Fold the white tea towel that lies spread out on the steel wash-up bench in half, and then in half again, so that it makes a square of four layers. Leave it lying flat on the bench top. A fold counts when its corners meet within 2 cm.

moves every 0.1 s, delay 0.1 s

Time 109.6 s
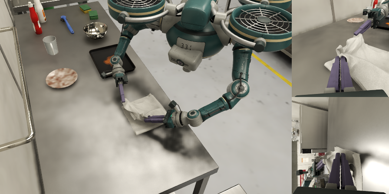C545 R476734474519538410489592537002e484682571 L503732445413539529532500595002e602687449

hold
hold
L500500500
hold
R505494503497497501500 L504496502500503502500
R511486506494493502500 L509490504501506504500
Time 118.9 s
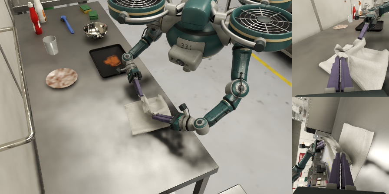C545 R494734481526535410477593529002e512692573 L510730445416533544547503588002e600688450

R472513492507514494500e453481507 L478517492499486493500
R477510494505511496500e464485501 L483514493499489495500
R484507496503508497500e477491499 L489511494498491496500
R492504498 L494506498
hold
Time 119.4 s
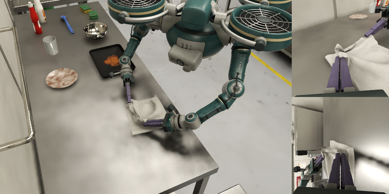C545 R482739478512542410493591541002e496686575 L501738442413542525528500596002e597689451

R500500500
hold
hold
R499501499501501500500 L499502499
R497502499501502499500 L497504498500499499500
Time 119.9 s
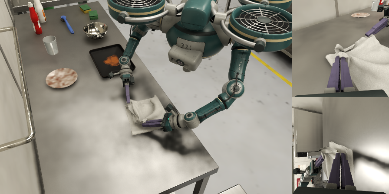C545 R482739478511542410493591542002e496686575 L501738442413543525527501596002e597689451

R494504499501503499500 L495507498500497499500
R492505499501503499500 L493508497500497498500
R493505499502503499500 L493509497500497498500
R494504498501503500500 L494507497500497498528
R496503499501502500500 L496505497
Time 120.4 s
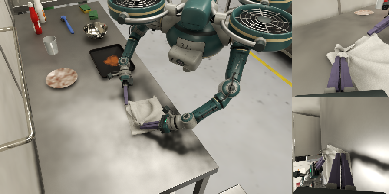C545 R478742477507544410496590544002e494686574 L497742441413545521523500597002e593689453

L498502497
L498500497
R500500500 L497500497
L497500497
L497500497
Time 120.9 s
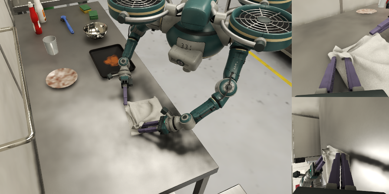C545 R478742477507544411497590544002e493686574 L496742440413545520522500597030e590689454

L498500497
L499500497
L502500495
L506499493
L511499489
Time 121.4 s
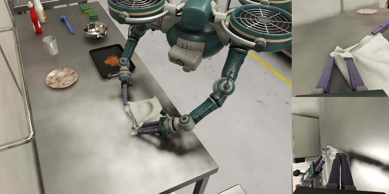C545 R478742477507544411497590544002e493686573 L497742437413545520522500597030e588688454

L515498487
L517493487500501500500
L516486490500502500500
L514481495499505499500
L512478500499509498500
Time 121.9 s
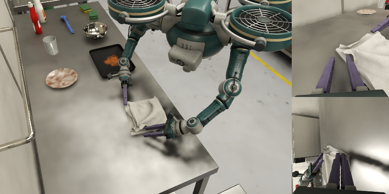C545 R478742477507544411497590544002e493686574 L504737432414546523525500597030e595686449

L510478503500510497500
L508480504500508497500
L506483504500506498500
L505487504499505499500
L503492502
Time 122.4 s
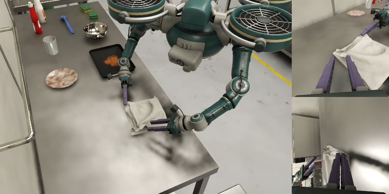C545 R478742477507544411497590544002e493686573 L508728433420550533538500593030e599680444

hold
hold
L500500501
hold
L500500500
R500501500 L497500500500499500470
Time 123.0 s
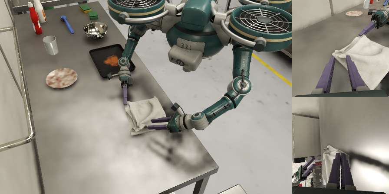C545 R478742477507544411497590544002e493686574 L509727434420550533539500592030e600680444

R500503500 L490500502500496499500
R501504500499500500500e501502499 L482501504500492499500e498497499
Re500501499 L475502505500487498500
L473503504500484498500
R499500501 L476503503500484498500
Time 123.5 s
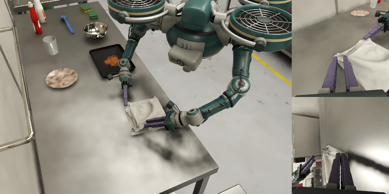C545 R478743477507543410497590543002e494687573 L501728435417552522526499597006e598678444

L480503503500485498500
L482504503500485498500
L483505505500487499500
L486506502501488499500
L490508498500487498500
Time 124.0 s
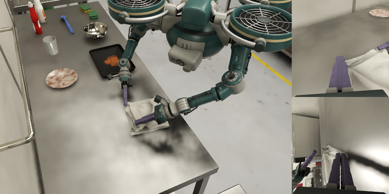C545 R478743477507543410497590543002e494687573 L491730438416554502501499600000e584664442

L491510496500486497500e464480514
R500500500 L493513496499487497500
L495516498500487497500
L497516498500491498500
L498514497
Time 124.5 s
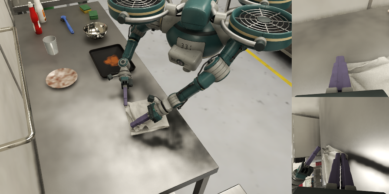C545 R478743477507544410497590543002e494686573 L486736437420557483479499598000e570660450

L499513495e505519501
L498511493e507520501
L498511492e507522502
L498511492e505519505
L500509494e504515504
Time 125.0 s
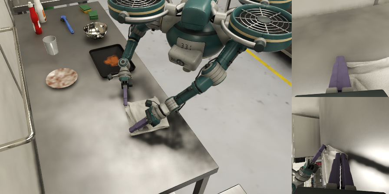C545 R478743477507544410497590543002e494686573 L485742434420558482478499597000e573670451

L500506498e503510503
L501503499
L500501500
L500495500
L500489501
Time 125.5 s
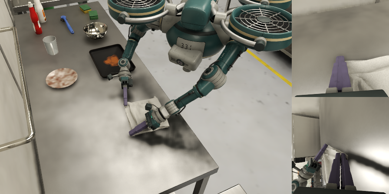C545 R478743477507543410497590543002e494686573 L485744433420558482478499597000e574672451

L503483501500501500500
L505480502500502500500
L510479504500504499500
L515481508500505498500
L519484509500506497500
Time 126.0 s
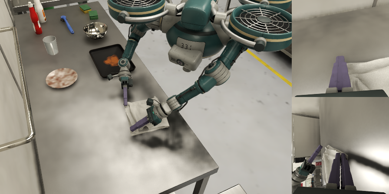C545 R478743477507543410497590543002e494686573 L488735434420558485481500598000e576659445

L521489511501508497500
L523497511501509497500
L523505511501509497500
L518514509500507497500
L512520506500505497500
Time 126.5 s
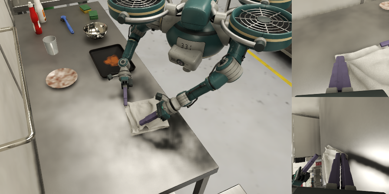C545 R478743477507543410497590543002e494686573 L500733439422563496495499600000e585655440

L506521502500503498500
L503519500
L501515500
L500511500
L500506500
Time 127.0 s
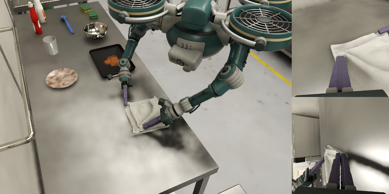C545 R478743477507544410497590543002e494686573 L502742440423564499498500600000e587664441

hold
L501493500500501500500
L502484500501502500500
L505474500500506500500
L507469502500509500500
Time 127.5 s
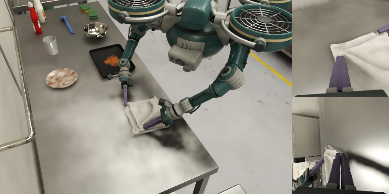C545 R478743477507543410497590543002e494686573 L503739440424565501500499600000e589660439

L512470508500514500500
L516474513500516500500
L517479513500515500500
L514484511500512500500e522503497
L508491508501507500500e515505499
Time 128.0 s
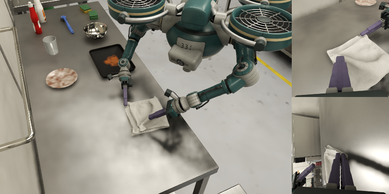C545 R478743477507543410497590543002e494686573 L510725445426565518524500597000e601655436

Le506504500
L500500501
hold
hold
R500501500 L499501509500503501500
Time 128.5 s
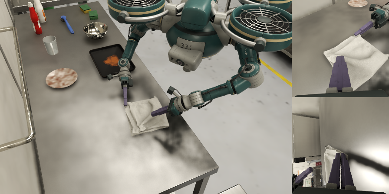C545 R478743477507543410497590543002e494686573 L511724446427565522528499596000e602656436

R500502500 L499502519500506501500
R500502500501500499500 L498504530500510500500
L497506536499513500500
L494509540499515500500
L492511541500515500500
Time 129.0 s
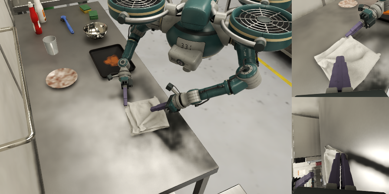C545 R478743477507544410498590544002e493686573 L510726459430564532542500591000e599659437

L487514540500515500500
L484516536500513501500
L484518532500513500500
L486520528500512500500
L491522519500508500500e482520515
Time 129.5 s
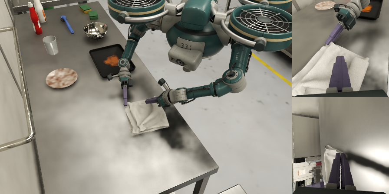C545 R478743477507544410498590544002e493686573 L503734477440564548563500577000e587671443

L496523512500505500500
L500519505
L501514503
L505508502
L509504503
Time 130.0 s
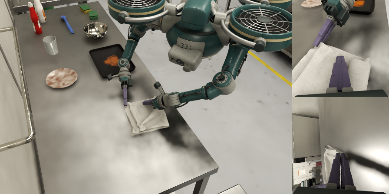C545 R478743477507544410498590544002e493686573 L502743482444564552568500573000e584677448

L513501505
L514500506
L515500507
L515500507
L516500507
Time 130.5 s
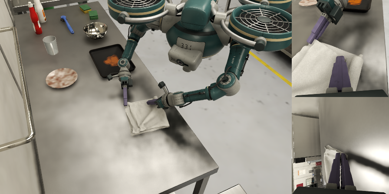C545 R478743477507544410498590544002e493686573 L509744485443564552568501573000e589675445

L515500507
L515500507
L515500507
L516500507
L515501507
